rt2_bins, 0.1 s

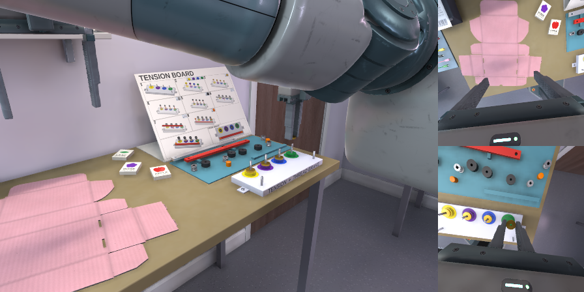R 469 -191 85, 1 -1 -100, 12 -99 1, 26. L 471 474 270, 0 0 -100, 0 -100 0, 128. Base. Camera -106 539 380, 75 -56 -35, -60 -80 0

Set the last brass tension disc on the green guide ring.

0 128 128 128 128 128 128 254 128 128 128 128 128 128 0 128 128 128
